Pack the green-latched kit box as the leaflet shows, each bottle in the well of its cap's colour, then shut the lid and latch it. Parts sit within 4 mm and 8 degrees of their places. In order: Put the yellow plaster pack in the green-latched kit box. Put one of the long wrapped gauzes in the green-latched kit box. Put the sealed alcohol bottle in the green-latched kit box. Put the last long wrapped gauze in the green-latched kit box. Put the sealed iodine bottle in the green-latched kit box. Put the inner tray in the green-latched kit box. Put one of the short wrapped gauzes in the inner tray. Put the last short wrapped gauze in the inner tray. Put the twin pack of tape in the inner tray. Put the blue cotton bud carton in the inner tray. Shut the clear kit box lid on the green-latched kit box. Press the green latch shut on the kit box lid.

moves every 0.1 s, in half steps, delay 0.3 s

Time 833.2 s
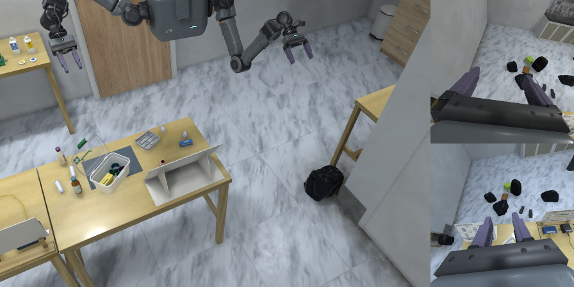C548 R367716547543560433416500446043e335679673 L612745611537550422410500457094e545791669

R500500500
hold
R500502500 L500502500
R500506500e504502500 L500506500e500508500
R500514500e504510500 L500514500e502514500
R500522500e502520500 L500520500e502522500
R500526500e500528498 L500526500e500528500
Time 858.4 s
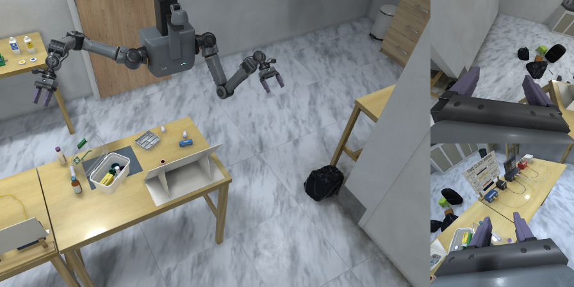C548 R293808588475558422404499530048e306793711 L601835667545550426414500448094e530881718

R498620504506500498500
R494618506506500500500
R492618506504500500500e494524504
R490616505e494526502
R488614505e496520498
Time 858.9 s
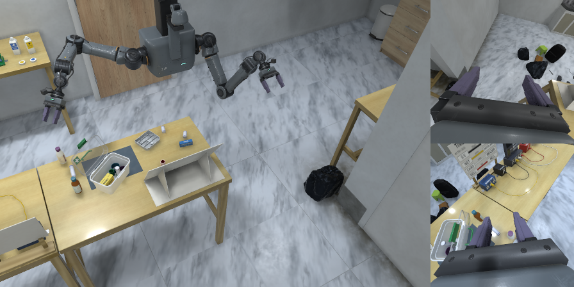C548 R295841588476563426405498530048e304799713 L601835667545550426414500448094e530881718

R488602503e497518490
R488588497e497516484
R490564492e497516478
R495542490
R498520494
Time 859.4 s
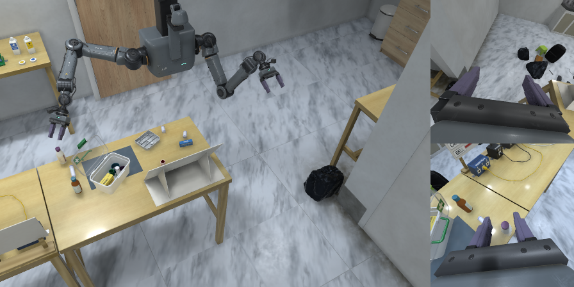C548 R292871589476564427405498530048e303805711 L601835667545550426414500448094e530881718

R498506498
hold
hold
hold
R502500498
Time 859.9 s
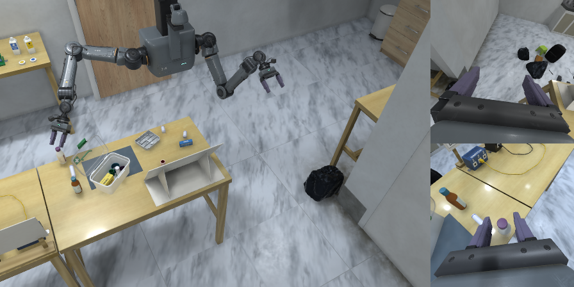C548 R290879587476564427405498530048e303807708 L601835667545550426414500448094e529881718

R502502498498500498500
R502504496
R502506496
R502508496
R500508496
R500510496500498498500
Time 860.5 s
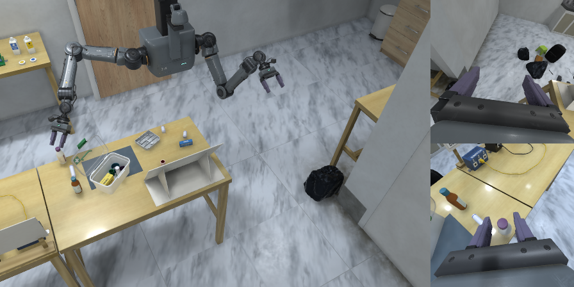C548 R291880586477564426405499530048e303807707 L601835667545550426414500448094e529881718

R500510498
R498510498500500500500
R498510496
R498510496
R498510496
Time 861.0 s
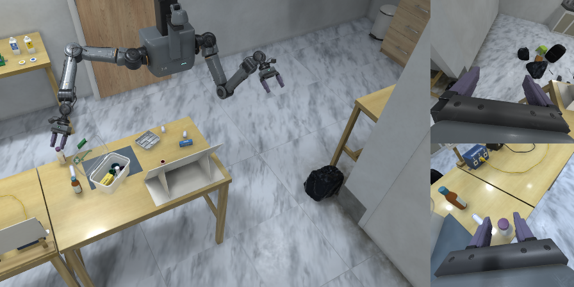C548 R291883585478564426404500529048e303808706 L601835667545550426414500448094e529881718

R498510496
R500508496
R500506498
hold
hold
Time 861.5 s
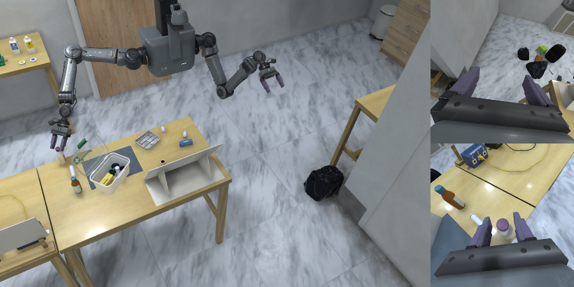C548 R290885584478564426404500529048e303808704 L601835667545550426414500448094e529881718

R500498500500500500472
hold
hold
hold
hold
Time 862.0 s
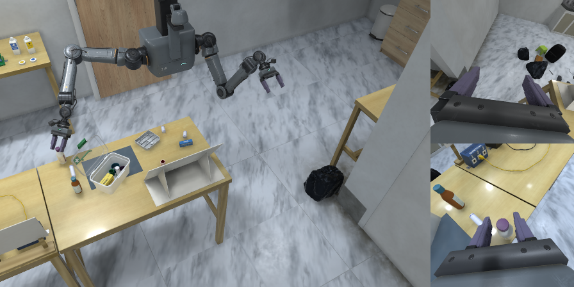C548 R290886584478564426404500529044e303808704 L601835667545550426414500448094e529881718

hold
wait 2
R500484498
R504464496
R510442493500496500500
R517422485500494500500e499496510
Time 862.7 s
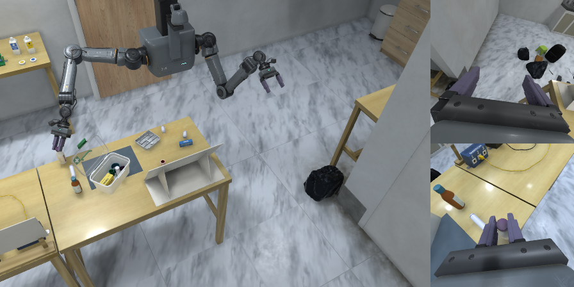C548 R291884584478564426404500529024e303808704 L601835667545550426414500448094e529881718

R523406477500492500500
R530396469500490500500
R532396464500488500500
R536398458500486500500
R543404450500486500500e507508450
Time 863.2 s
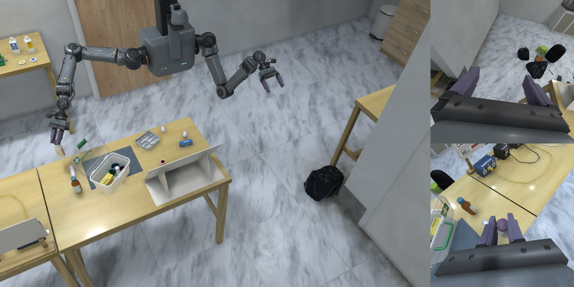C548 R296862579482564425403500523024e303806705 L601835667545550426414500448094e529881718

R549410444500488500500
R559420439500488500500
R567430435498486500500
R579444436498486500500
R589460440500486500500
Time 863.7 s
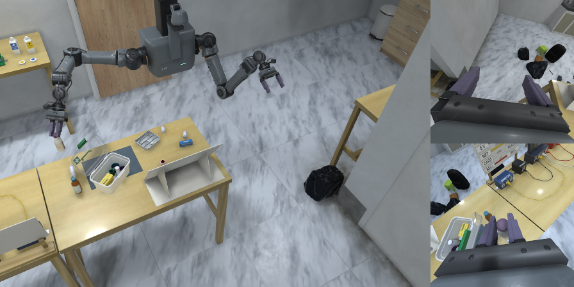C548 R309836565492564424401500510024e306808690 L601835667545550426414500448094e530881718

R601478451500488500500
R610492466500488500500
R613504484500488500500
R612516498500490500500e519510473
R610528510500492500500
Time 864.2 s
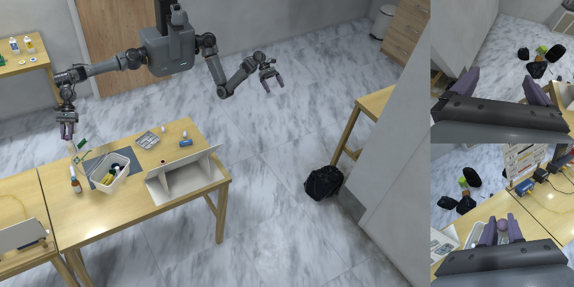C548 R335827551502564423400500497024e317819665 L601835666545550426414500448094e530881718

R607540517500494500500
R601550527
R592558533
R580568536
R566572537
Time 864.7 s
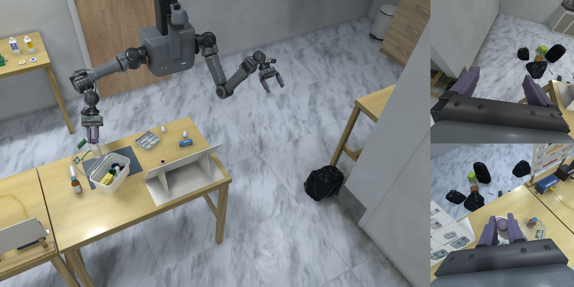C548 R365836554507564424400500491024e321822660 L601835667545550426414500448094e529881718

R548566532
R531558528
R517546519
R509536510
R504520504
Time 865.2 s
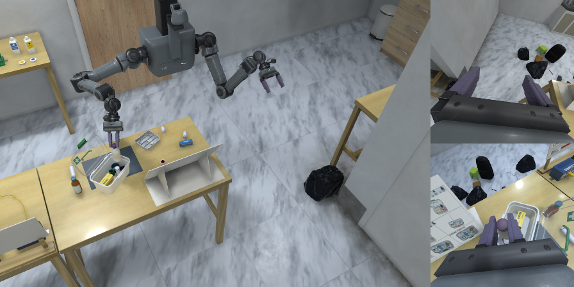C548 R382854563507564424400500491024e320825661 L601835667545550426414500448094e529881718

hold
hold
hold
hold
R498514502498498500500
R496532502
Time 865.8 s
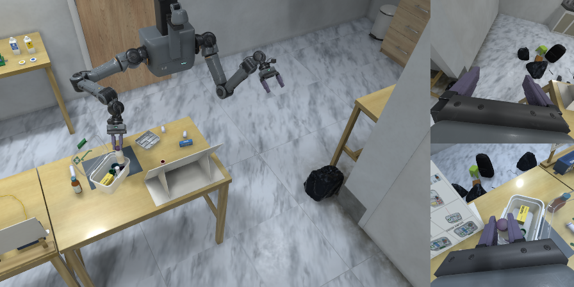C548 R383859565507564424400500491024e319826662 L601835667545550426414500448094e529881718

R498550502
R500558500
R500552500
R500536500
R500520500
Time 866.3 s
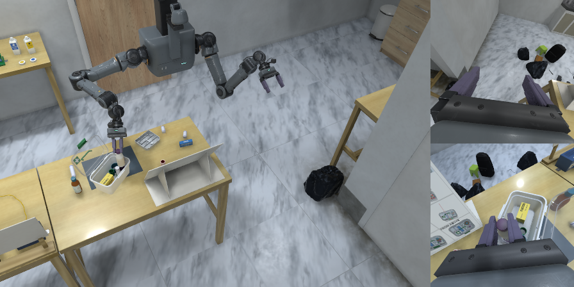C548 R383870565508564423401500490024e317825664 L601835667545550426414500448094e529881718

hold
hold
hold
R500500500
R500504500500498498500
R500508500
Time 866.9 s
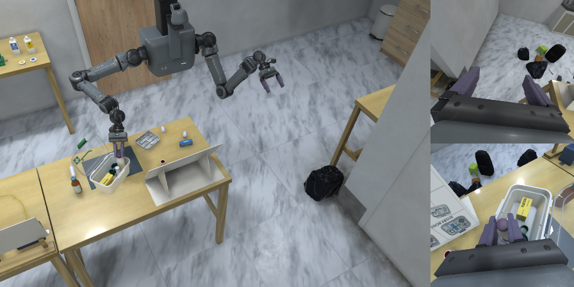C548 R383875565508564423401500490024e317826665 L601835667545550426414500448094e529881718

R498510500
R500510500
R500508500
R500508500
R500508500
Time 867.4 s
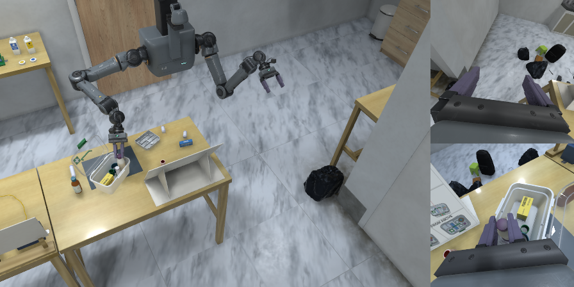C548 R383877565509564423401501489024e317825665 L601835667545550426414500448094e529881718

R500510500
R500510500
R500510500
R500510500
R500510500
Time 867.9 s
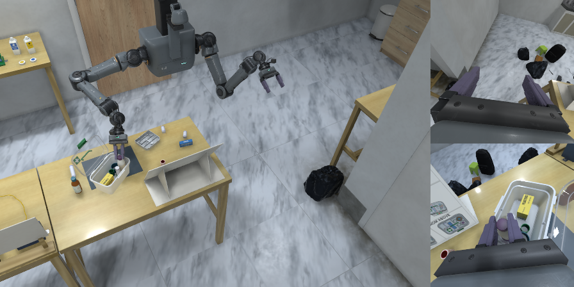C548 R383880565509564423401501489024e317826665 L601835667545550426414500448094e529881718

R500508500
R500508500
R500510500
R500510500
R500510500
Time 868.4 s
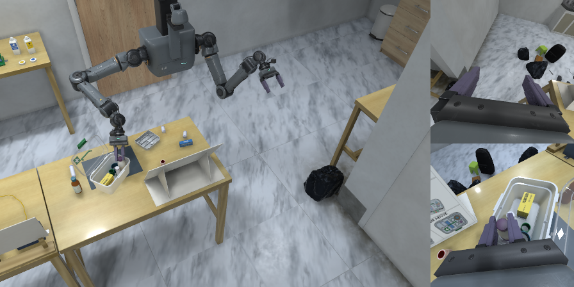C548 R383882565509564423401501489024e317826665 L601835667545550426414500448094e529881718

R500506500
R500502500
hold
hold
R500502500500500500510
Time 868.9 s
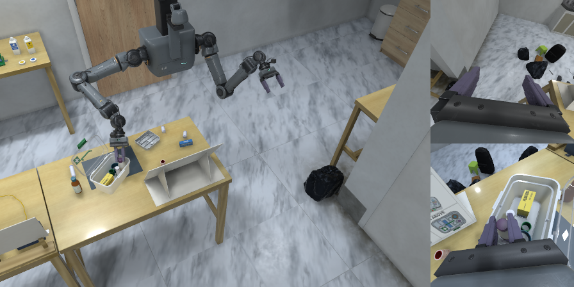C548 R383884565509564423401501489024e317827665 L601835667545550426414500448094e529881718

R500502500500500500508
hold
R500500500
R500490500
R500476500
R492456502
R480438503
R466422504500500500512
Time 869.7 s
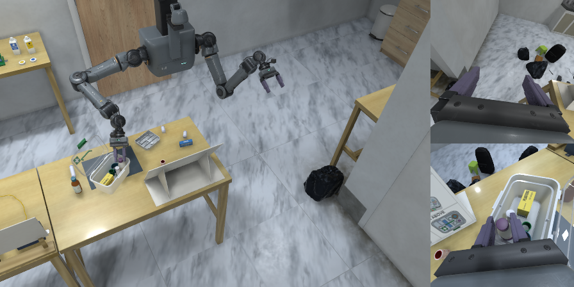C548 R383883565509564423401501489034e317826665 L601835667545550426414500448094e529881718

R454412508e478458531
R442408505498498500500e476454541
R434412503498496500500
R426418500496494500500
R416430500494492498500
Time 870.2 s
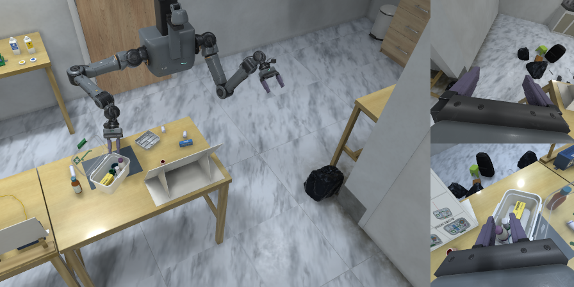C548 R374863566509563423401501489038e312816673 L601835667545550426414500448094e530881718

R408444499494490498500
R400462499494490498500
R396482503492490498500
R395506511492488500500
R401528521492488498500e491494552
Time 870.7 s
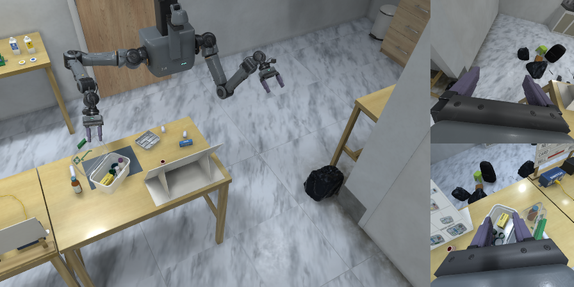C548 R351844567515560421402501482044e307801690 L601835667545550426414500449094e529881718

R406542531492488498500e491504550
R416554538492490498500
R426566544492490498500
R436576543492488498500
R444584539492488498500
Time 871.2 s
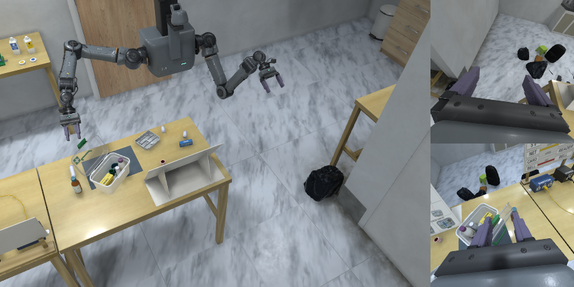C548 R323849572525553419404501471044e305799705 L601835667545550426414500448094e530882718

R454592532494490500500
R463598522494492500500
R472604507494492498500
R483606489494492498500
R493598476496494500500e503566436
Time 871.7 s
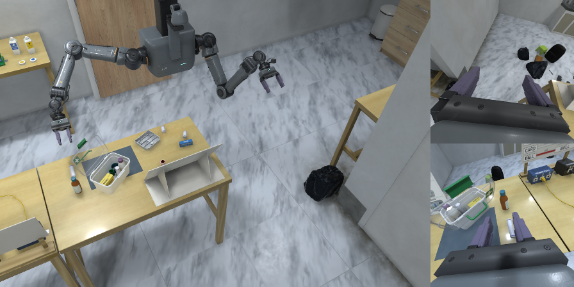C548 R307872582534548419408500461044e303806705 L601835667545550426414500448094e530881718

R504584468498498500500
R510564470
R509546478
R505528488
R500512496
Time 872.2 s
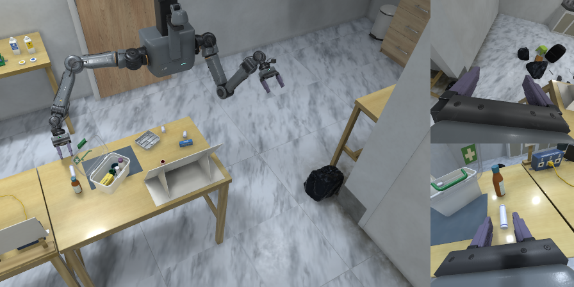C548 R305898578540544419410500456044e305822689 L601835667545550426414500448094e530881718

R498504500500500500500
R500500500
hold
hold
R502502498
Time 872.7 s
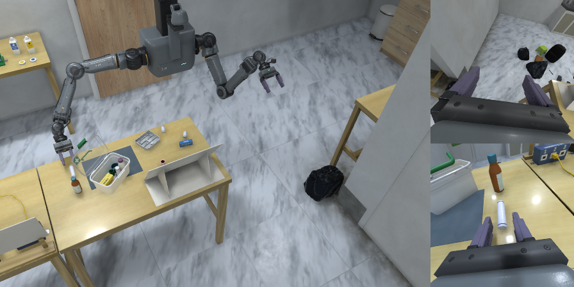C548 R305903575540544419410500456044e307824684 L601835667545550426414500448094e530881718

R504504496500502500500
R506504496
R506504496
R504506496
R502508496e507502482
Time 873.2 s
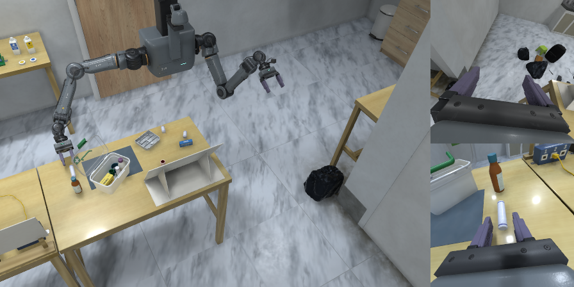C548 R306904575539544419410500457044e307824684 L601835667545550426414500448094e530881718

R502510496e509502476
R502510496e507502482
R502510494e507504486
R502510494e507504484
R504508494e507504484
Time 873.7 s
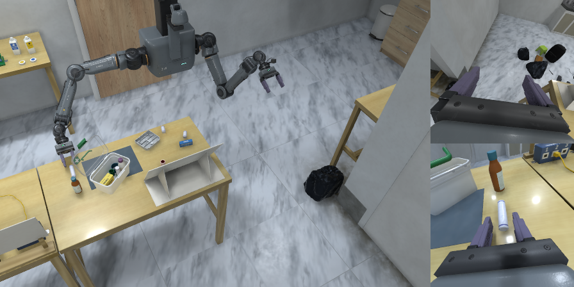C548 R307906574539544419410500457044e309824680 L601835667545550426414500448094e530881718

R502510496e507504486
R502510496e507506486
R502508496e504504490
Re502502496
hold
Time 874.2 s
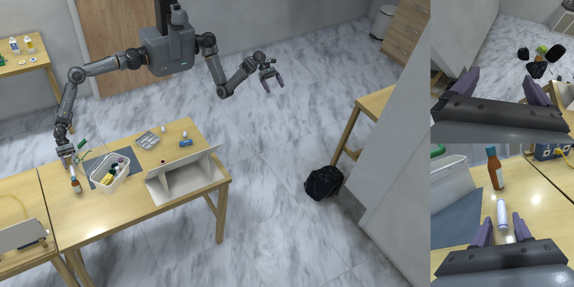C548 R308909572539544419410500457044e311826676 L601835667545550426414500448094e529881718

hold
R500500500500500500473
hold
hold
hold
hold
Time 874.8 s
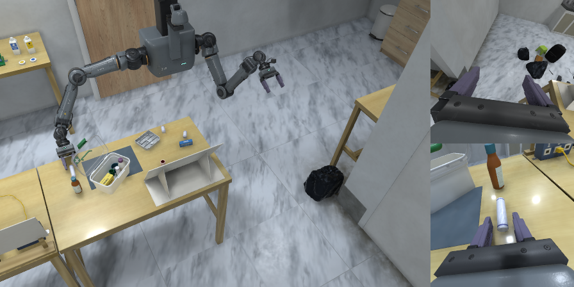C548 R308909572539544419410500457039e311826675 L601835667545550426414500448094e530881718

hold
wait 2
R498486500
R500468500e485478525
R506450498e482466539 Le496498500
R518444499e480464545 Le498502500
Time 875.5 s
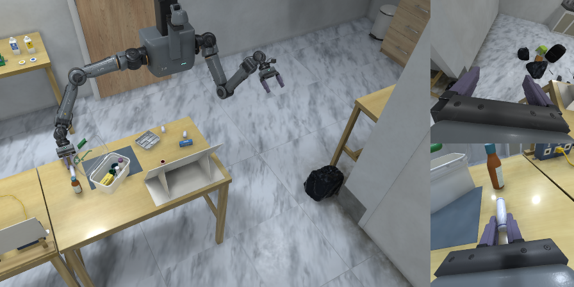C548 R308908572539544419410500457022e310826676 L601835667545550426414500448094e530881718

R535480512
R541520524
R507520518
R466498502
R459484488
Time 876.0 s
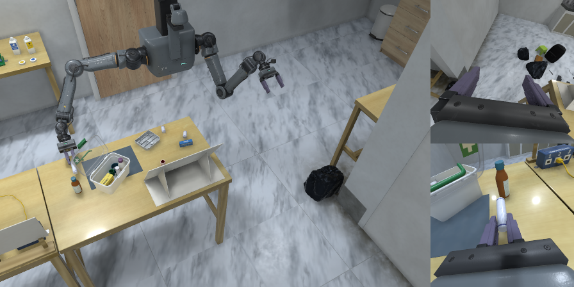C548 R314902574539544419410500457022e307819685 L601835667545550426414500448094e529881717

R475482479
R493490484
hold
hold
hold
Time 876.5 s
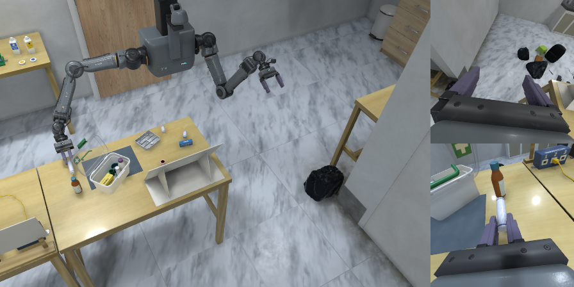C548 R308899572539544419410500456022e307820683 L601835666545550426414500448094e529881717

R498498500
R500494500 L500496500
R500488500e500488502 L500488500e504490502
R500480500e500478500 L500478500e502478500
R500472500e500470500 L500470500e498470500
